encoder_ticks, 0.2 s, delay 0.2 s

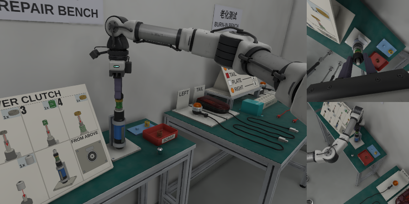R joints 20 99 -87 68 -83 96 -20, 850 160 980, 1 0 -100, 93 -37 0, 30. Torso joints 619. Camera 155 354 1204, 85 -41 -33, -42 -91 4
2272,3176,1063,2818,1104,3142,1823,30,619

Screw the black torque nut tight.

2274,3193,1038,2822,1126,3132,2441,1,619
